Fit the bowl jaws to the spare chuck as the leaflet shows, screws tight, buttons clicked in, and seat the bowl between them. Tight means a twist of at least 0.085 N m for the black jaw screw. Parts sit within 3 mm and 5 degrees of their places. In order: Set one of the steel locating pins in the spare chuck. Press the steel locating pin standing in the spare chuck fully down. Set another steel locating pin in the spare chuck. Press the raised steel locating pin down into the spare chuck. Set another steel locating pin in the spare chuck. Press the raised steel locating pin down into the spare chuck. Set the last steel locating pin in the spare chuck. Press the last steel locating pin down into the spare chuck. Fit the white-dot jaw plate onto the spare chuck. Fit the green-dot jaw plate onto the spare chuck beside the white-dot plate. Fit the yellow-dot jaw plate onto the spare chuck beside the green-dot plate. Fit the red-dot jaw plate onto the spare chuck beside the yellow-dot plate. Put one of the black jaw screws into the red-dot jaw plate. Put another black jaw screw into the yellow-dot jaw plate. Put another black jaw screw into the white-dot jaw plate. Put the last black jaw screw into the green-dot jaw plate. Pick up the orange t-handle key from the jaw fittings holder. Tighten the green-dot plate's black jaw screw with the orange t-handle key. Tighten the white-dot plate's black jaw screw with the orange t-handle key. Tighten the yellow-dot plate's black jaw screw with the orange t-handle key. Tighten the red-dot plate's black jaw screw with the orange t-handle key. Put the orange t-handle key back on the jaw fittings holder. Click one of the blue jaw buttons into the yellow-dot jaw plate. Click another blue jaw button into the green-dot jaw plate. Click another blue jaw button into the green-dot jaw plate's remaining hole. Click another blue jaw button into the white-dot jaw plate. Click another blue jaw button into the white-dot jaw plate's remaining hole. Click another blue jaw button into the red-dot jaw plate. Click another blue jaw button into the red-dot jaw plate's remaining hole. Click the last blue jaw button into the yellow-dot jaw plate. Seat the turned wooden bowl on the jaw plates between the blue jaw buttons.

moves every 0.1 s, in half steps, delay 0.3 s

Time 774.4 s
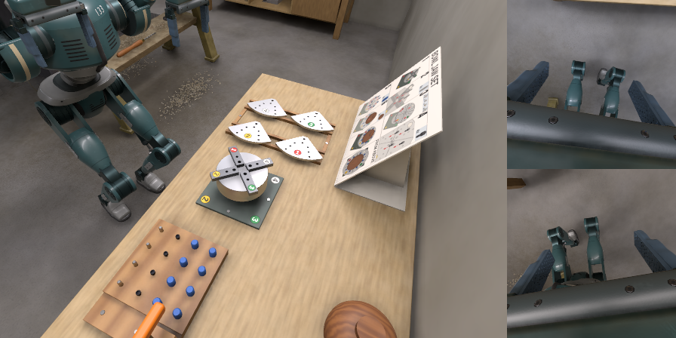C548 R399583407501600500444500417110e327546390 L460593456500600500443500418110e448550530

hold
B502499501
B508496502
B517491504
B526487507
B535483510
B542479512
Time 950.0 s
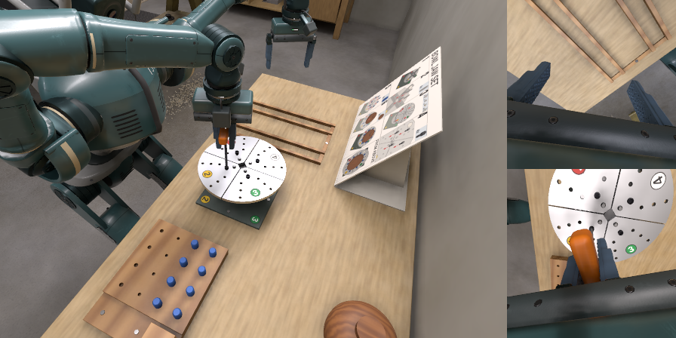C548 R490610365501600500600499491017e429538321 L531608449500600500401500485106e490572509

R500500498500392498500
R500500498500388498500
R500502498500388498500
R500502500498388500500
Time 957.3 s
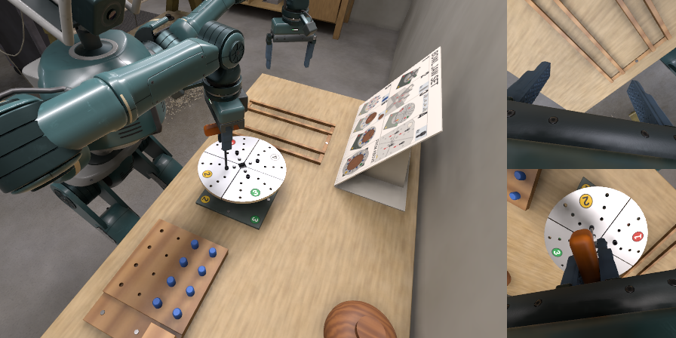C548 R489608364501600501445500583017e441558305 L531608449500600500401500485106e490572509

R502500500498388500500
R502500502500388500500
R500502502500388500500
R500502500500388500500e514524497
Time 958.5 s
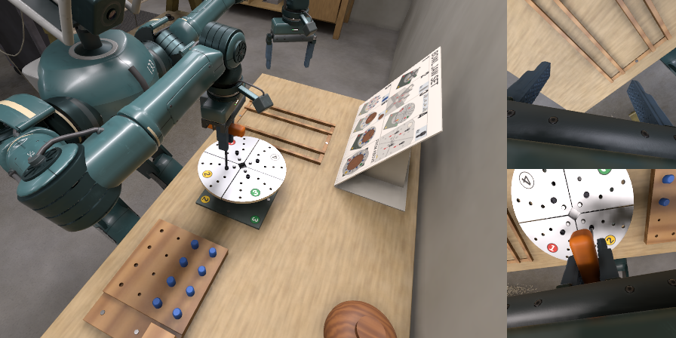C548 R490608365501600501477501403017e449571303 L530608449500600500401500485106e490572509

R500512500500472500500
R500508500
hold
hold
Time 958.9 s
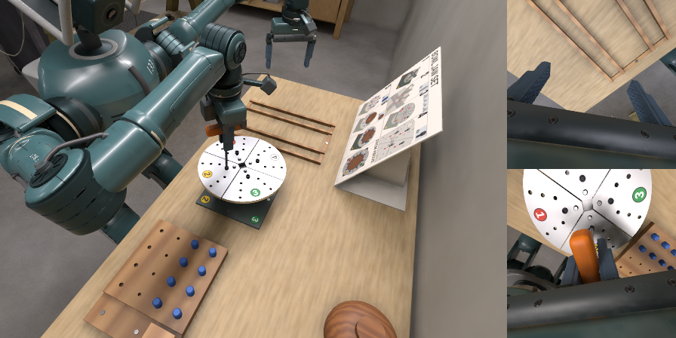C548 R490609365501600501543501410017e450573303 L531608449500600500401500485106e490572509

R500502500500546500500
R500502498500592500500e486476501
R500502498500614500500
R500502498500616502500
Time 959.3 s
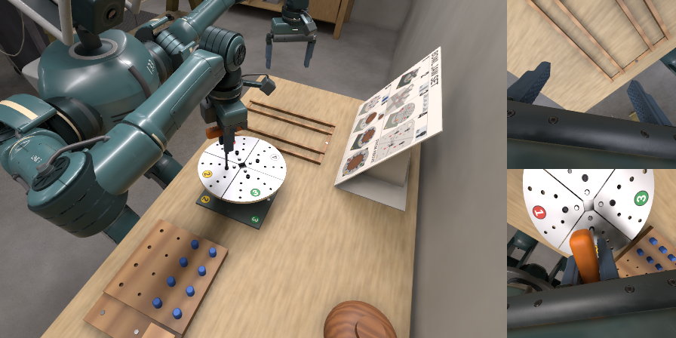C548 R490610365501600501544501410017e450574302 L531608449500600500401500485106e490572509

R500502498500616502500e484472503
R500502498500614500500
R500502498500614500500
R500502498500614500500e483470506
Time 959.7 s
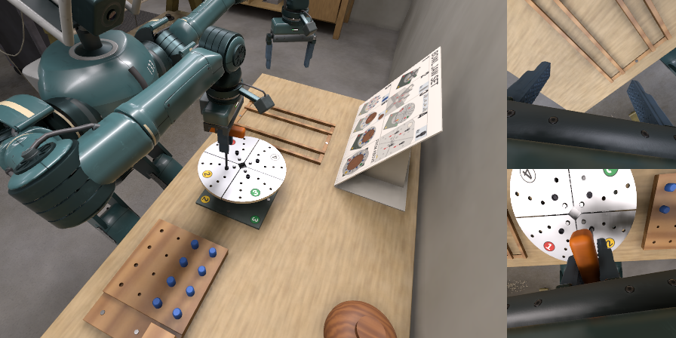C548 R490610365501600501465501406017e447569303 L531608449500600500401500485106e490572509

R500502498500616500500
R498502498500616500500
R498502500500614500500e480466512
R498502500500614500500
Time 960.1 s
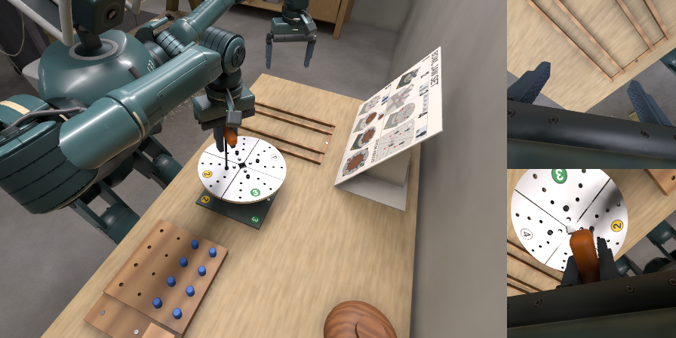C548 R490610364501600501408501461017e444563304 L531608449500600500401500485106e490572509

R498502500500614502500
R498502500500614502500e481466518
R498502500500614502500
R498502500500614500500
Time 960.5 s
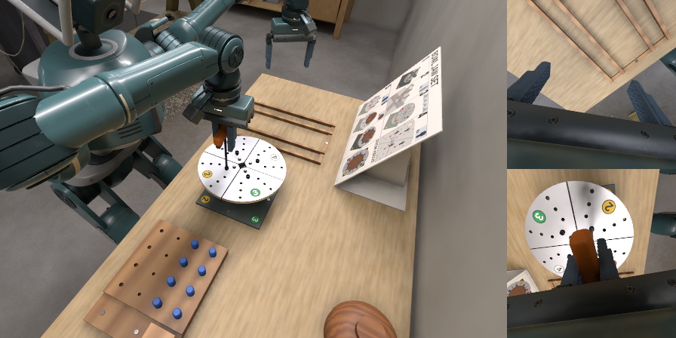C548 R489610364501600501409501541017e440556306 L530608449500600500401500485106e490572509

R498500500500614502500e479466527
R498500502500616502500
R498500502500616502500
R498500502500614502500
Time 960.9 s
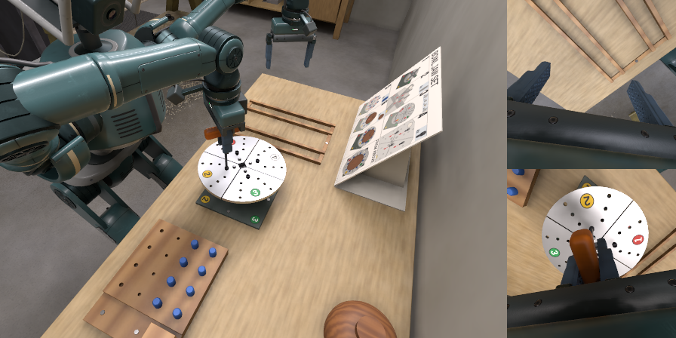C548 R489610364502600501468499595017e436550310 L531608449500600500401500485106e490572509

R498500502500614502500e480464541
R498500502500614502500
R498500502500614502500e491484524
R500500502500614502500e501498506
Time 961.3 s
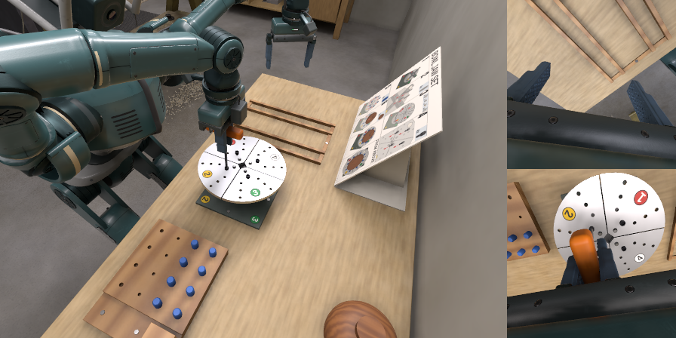C548 R489610365502600501548498588017e431543316 L531608449500600500401500485106e490572509

R500500502501614504500e504502499
R500498502500604502500e502500502
R498492500e504506491
R498484500500500502500e506512480
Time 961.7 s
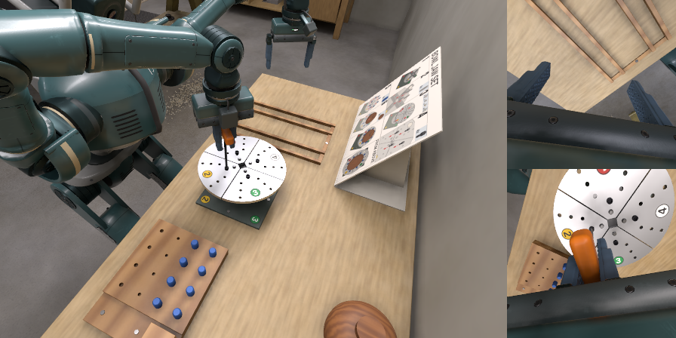C548 R490611365502600501597498525017e429538321 L531608449500600500401500485106e490572509

R498486500502444502500e512520471
R500494500500408500500
R500500498500392498500
R500502498500388498500
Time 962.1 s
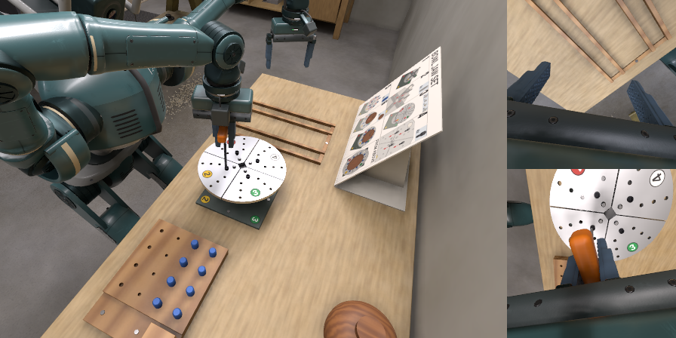C548 R489609365501600501600499498017e430539320 L530608449500600500401500485106e490572509

R500502498500388500500
R500500498500388500500
R502500498500388500500e518530480
R502500498500388498500
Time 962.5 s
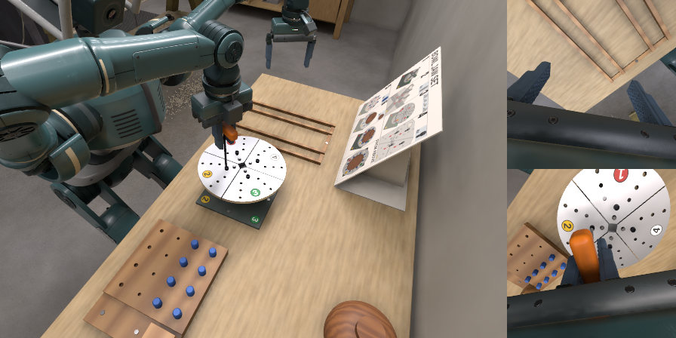C548 R489608365501600501573499568017e433546313 L531608449500600500401500485106e490572509

R500500500500388498500
R500502500500388500500
R502502498498388500500e512522491
R502500498500388500500
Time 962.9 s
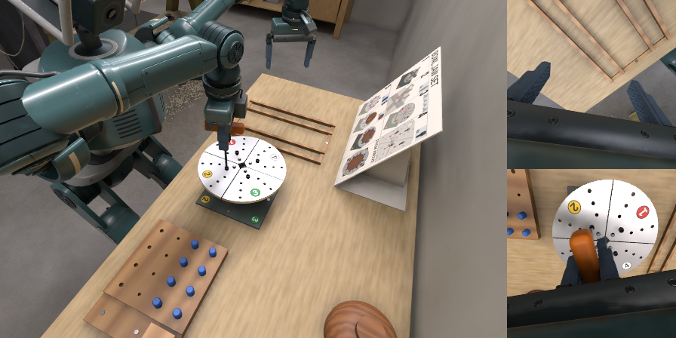C548 R489608364501600501501499600017e438552308 L531608449500600500401500485106e490572509

R500500500500388500500
R502500500500388500500e516526490
R502502500500388498500
R500500502500388498500
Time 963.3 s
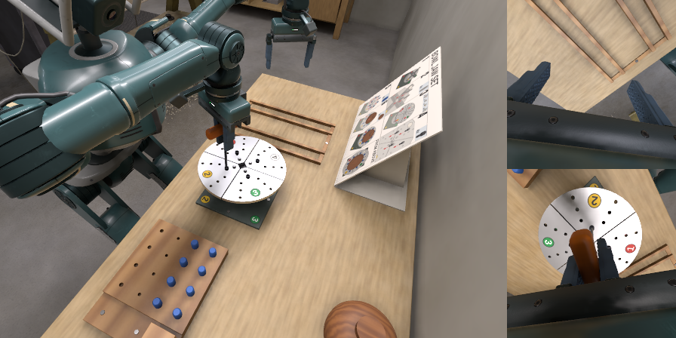C548 R489608364501600501429500570017e441558305 L531608449500600500401500485106e490572509

R500502500500388500500
R502500502498386500500e516526499
R502500502498386500500
R500500502498388500500
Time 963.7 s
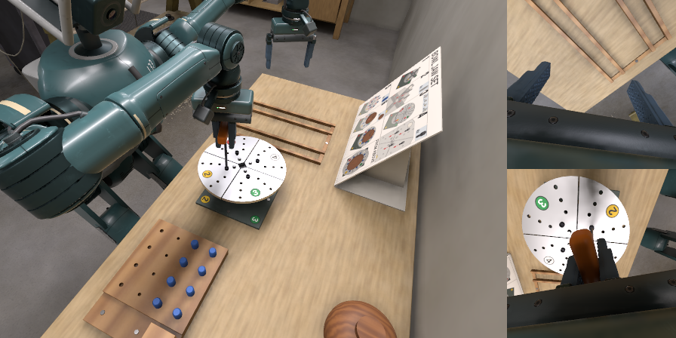C548 R489609364501600501400501498017e444564303 L531608449500600500401500485106e490572509

R500502500500388500500e514524497
R500502500500388500500e502504500
R500500502500388500500e500500500
R500500502500388500500e500498502
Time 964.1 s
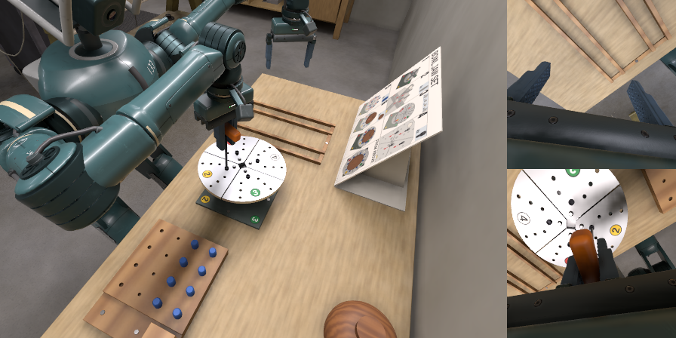C548 R490609364501600501432501426017e448570303 L531608449500600500401500485106e490572509

R500500502500386500500e502500502
R498502500498394500500
R498506500498432500500
R500512500500474500500
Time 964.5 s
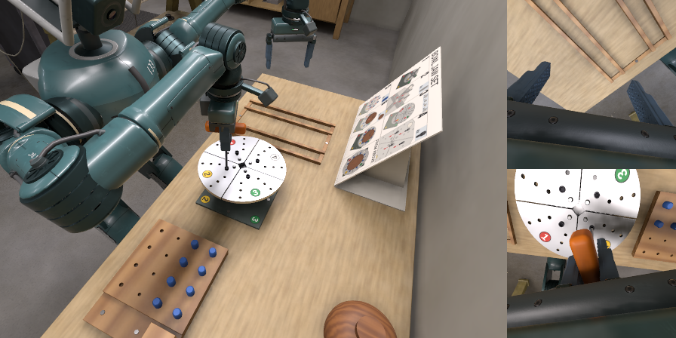C548 R490609365501600501506501400017e449571303 L531608449500600500401500485106e490572509

hold
R500504500500500500500
hold
hold
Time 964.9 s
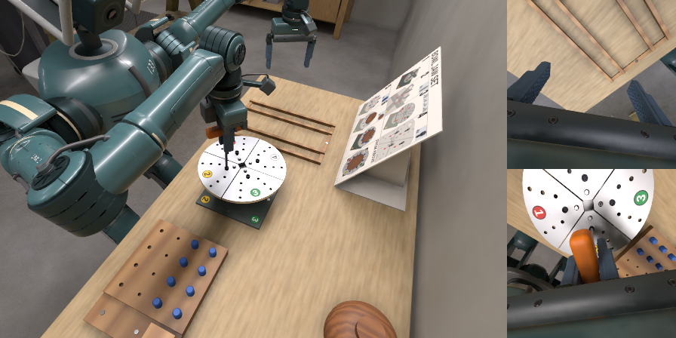C548 R490610365501600501545500411017e450573302 L531608449500600500401500485106e490572509

R500502500500546500500
R500502498500592500500e488476501
R500502498500614500500
R500502498500614500500
R500502498500614502500e482472504
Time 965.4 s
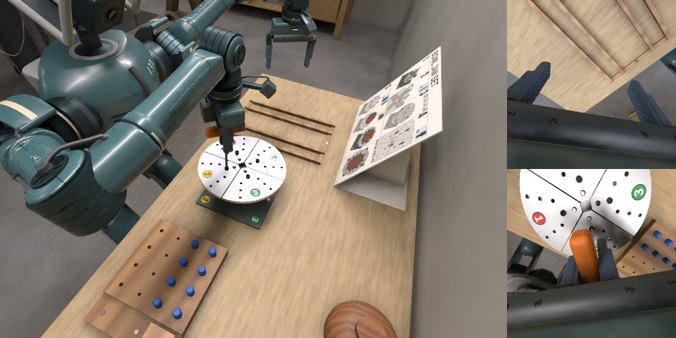C548 R490610365501600501526500403017e449573302 L531608449500600500401500485106e490572509

R500502498502614502500
R500502498500616500500
R500502498500616500500e483468508
R498502498500614500500
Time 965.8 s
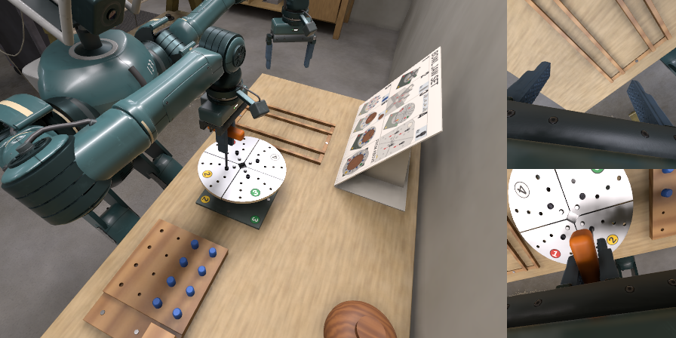C548 R490610364501600501439502421017e445566303 L531608449500600500401500485106e490572509

R498502498500614500500
R498502500500614502500e482468512
R498502500500614502500
R498502500500614502500
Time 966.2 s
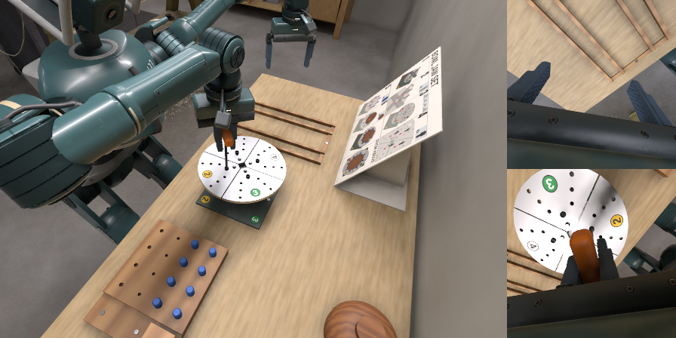C548 R490610364501600501402502481017e442561304 L530608449500600500401500485106e490572509

R498502500500614500500e481466518
R498502500500616502500
R498500500500616502500
R498500502500614502500e480464529
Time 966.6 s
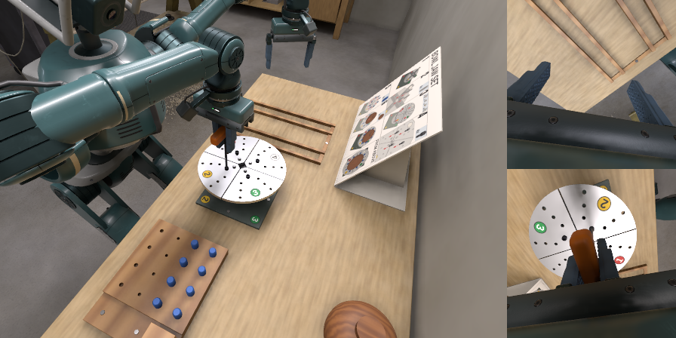C548 R489610364501600501419500559017e439555307 L531608449500600500401500485106e490572509

R498500502498614502500
R498500502498614502500
R498500502500614502500
R498500502500614502500e477466538
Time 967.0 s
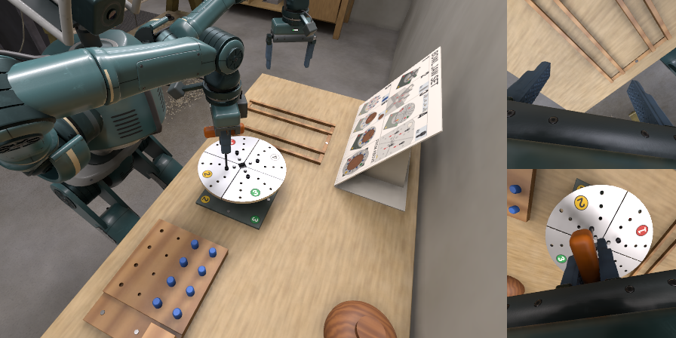C548 R489611364501600501488499599017e435548311 L531608449500600500401500485106e490572509

R498500502500614502500
R498500502500614502500e489482523
R498500502500614502500e499496506
R500500502500614502500e502502500
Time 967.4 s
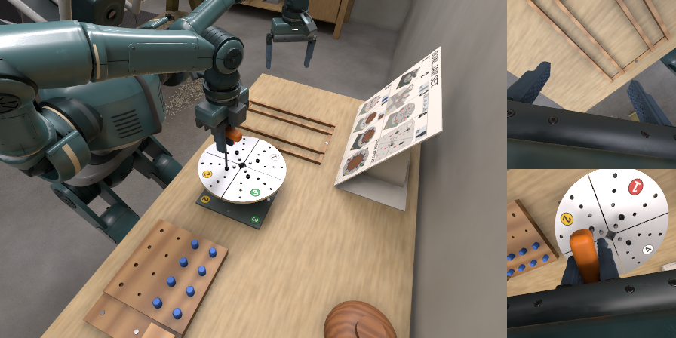C548 R489611365501600501564498576017e430541318 L531608449500600500401500485106e490572509

R500498502500606502500e502500502
R498490500500558502500e504506491
R498484500500500502500e506512480
R498486500500444502500e512522471
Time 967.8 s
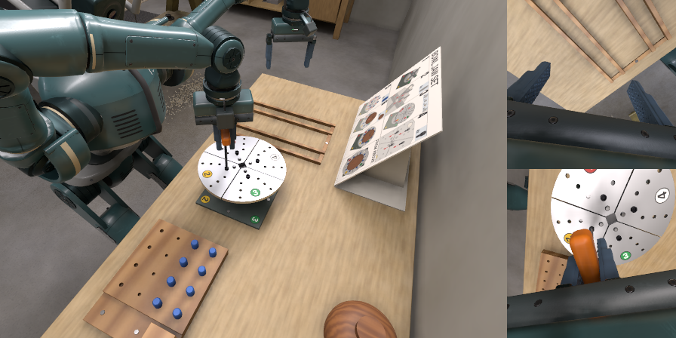C548 R490611365501600500600498506017e429538321 L531608449500600500401500485106e490572509

R502496498500408500500e517528466
R500500498500390498500
R500502498500388498500
R500500500500388500500
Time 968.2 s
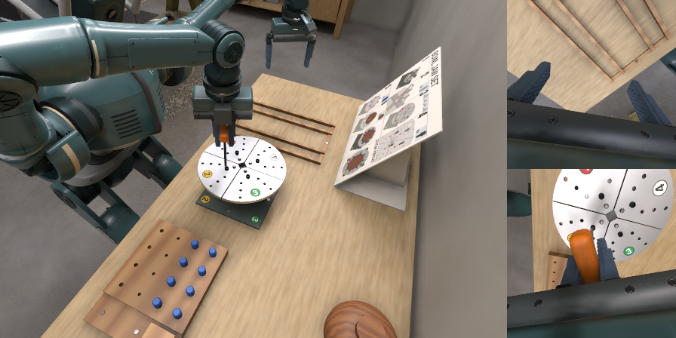C548 R489608365501600501599499515017e430541318 L531608449500600500401500485106e490572509

R500500498500388500500e519532475
R500500498500388500500
R500502498500388500500
R502502500500388500500
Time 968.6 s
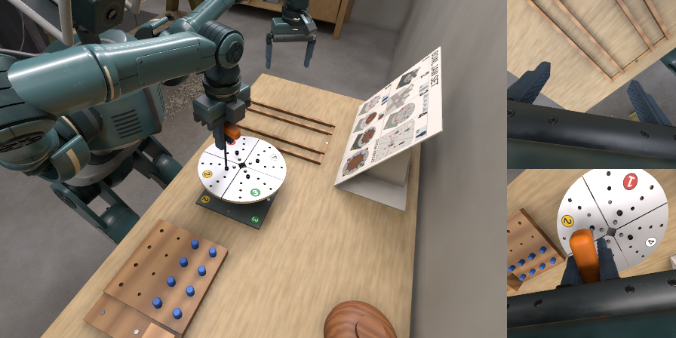C548 R489609365501600501549499587017e436549310 L531608449500600500401500485106e490572509

R502500500500388498500e517530484
R500500498500388498500e510518490
R500500498500388500500
R500502500498388500500e515524493
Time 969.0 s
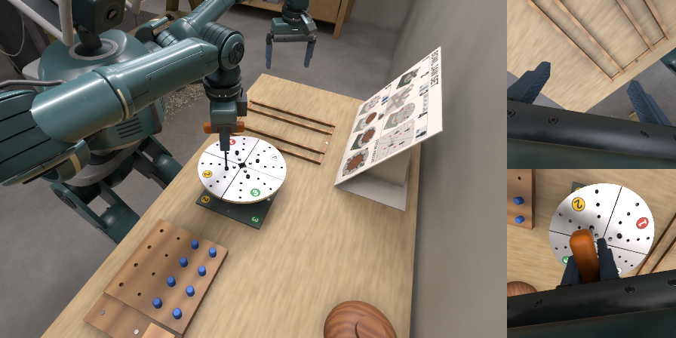C548 R489609364501600501481499598017e439555307 L531608449500600500401500485106e490572509

R502502500500388500500
R502500500500388500500
R502500500500388500500e517528492
R502502502500388500500
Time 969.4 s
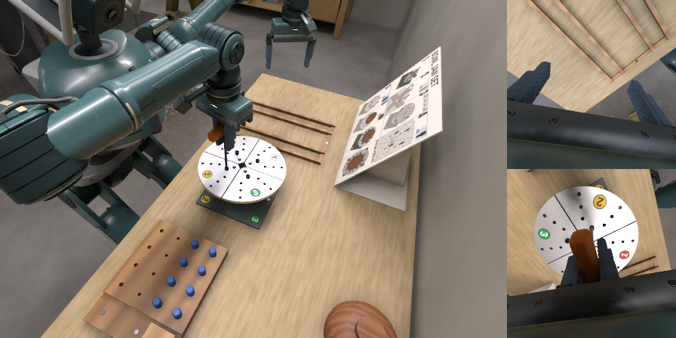C548 R489609364501600501416500555017e442560305 L531608449500600500401500485106e490572509

R500500502498386500500
R502500500498386500500
R500500500500388500500e512524498
R500502502500388500500
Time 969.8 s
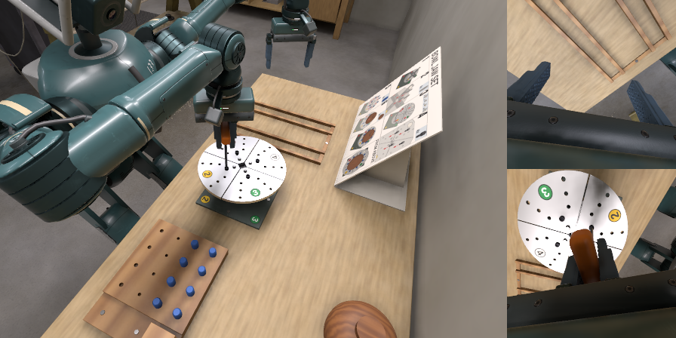C548 R490609364501600501402501478017e445566303 L531608449500600500401500485106e490572509

R500500502500388500500e502504500
R500500502500388500500e502500502
R500500502500388500500e498496500
R500502502500386500500e500500500
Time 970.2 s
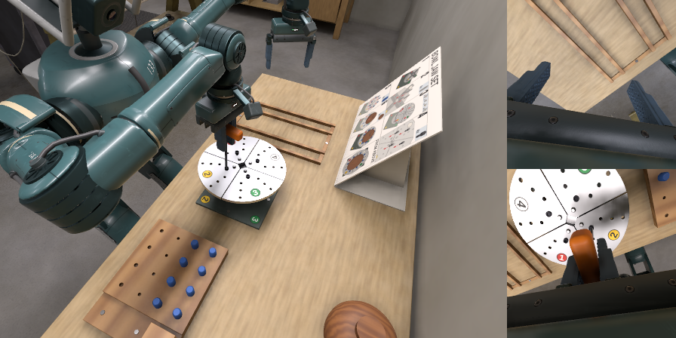C548 R490609365501600501449501414017e449572303 L531608449500600500401500485106e490572509

R500502502500394500500
R498506500500432500500
R498512500
R500508500500496498500
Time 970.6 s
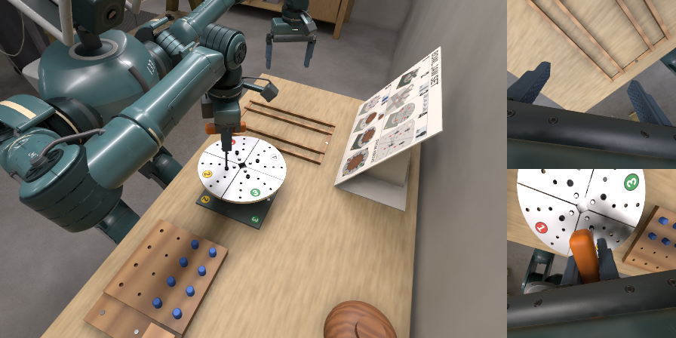C548 R490609365501600501534501406017e449572303 L531608449500600500401500485106e490572509

R500504500500500500500
hold
hold
R500502500500542500500
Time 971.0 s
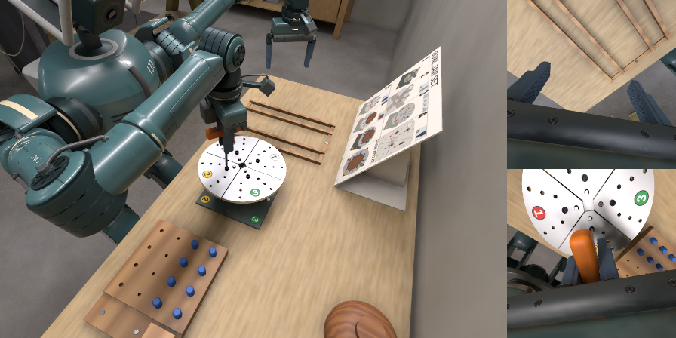C548 R490610365501600501545500411017e450574302 L530608449500600500401500485106e490572509

R500502498500586500500e488478501
R500502498500608500500
R500502498500608500500
R500502498500608502500e486474503
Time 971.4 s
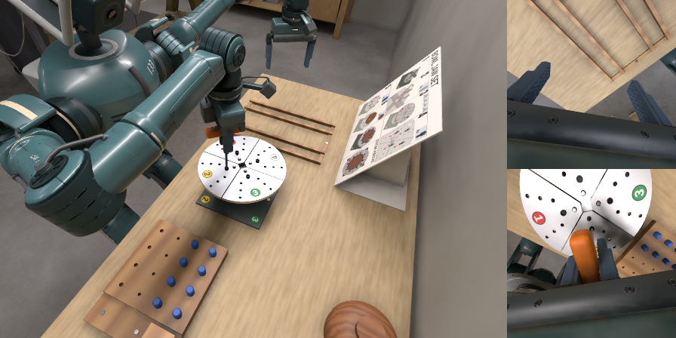C548 R490610365501600501528501404017e449573302 L531608449500600500401500485106e490572509

R500502498500608502500
R500502498500608500500
R498502498500606500500e483472506
R498502498500608500500
